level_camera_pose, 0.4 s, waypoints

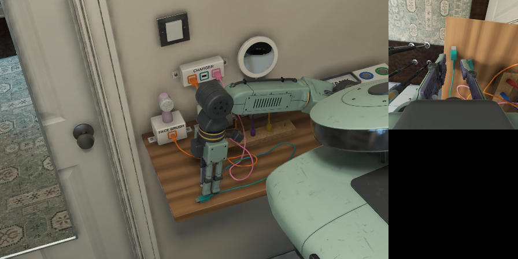R -52 952 961, -14 99 -6, -40 0 92, 31. Base. Camera 1012, -6 63 78, 100 9 0
R487738490486599494460500592031 B500500500

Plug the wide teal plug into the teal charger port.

R486748490486599494459500591031
